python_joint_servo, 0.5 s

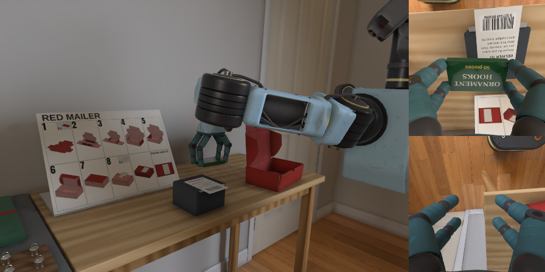R joints 93 87 -80 133 99 -99 -44, 340 -311 140, 0 1 -100, 0 100 1, 48, tips 19 -32 131, 19 32 131, -19 31 131, -19 -32 131. L joints 114 72 -106 113 100 -94 -49, 425 311 141, 0 0 -100, 0 100 0, 78, tips 19 48 131, 19 -47 131, -19 -47 131, -19 48 131. Torso joints 570. Base. Camera -216 830 361, 78 -60 -18, -60 -80 4
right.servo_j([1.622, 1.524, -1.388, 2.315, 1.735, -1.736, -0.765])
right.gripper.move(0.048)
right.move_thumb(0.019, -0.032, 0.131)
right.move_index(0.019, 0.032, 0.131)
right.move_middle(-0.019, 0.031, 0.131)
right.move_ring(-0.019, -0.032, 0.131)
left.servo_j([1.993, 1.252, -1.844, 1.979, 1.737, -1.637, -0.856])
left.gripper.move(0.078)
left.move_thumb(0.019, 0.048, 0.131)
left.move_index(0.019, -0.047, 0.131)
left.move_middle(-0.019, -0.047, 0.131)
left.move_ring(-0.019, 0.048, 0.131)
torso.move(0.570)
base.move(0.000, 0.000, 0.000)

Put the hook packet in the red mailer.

right.servo_j([1.621, 1.526, -1.389, 2.312, 1.734, -1.734, -0.770])
right.move_thumb(0.019, -0.031, 0.131)
right.move_middle(-0.019, 0.032, 0.131)
right.move_ring(-0.019, -0.033, 0.131)
left.servo_j([1.993, 1.248, -1.844, 1.979, 1.738, -1.637, -0.853])
left.gripper.move(0.063)
left.move_thumb(0.019, 0.035, 0.131)
left.move_index(0.019, -0.024, 0.130)
left.move_middle(-0.019, -0.025, 0.130)
left.move_ring(-0.019, 0.026, 0.131)
base.move(0.011, -0.077, 0.090)
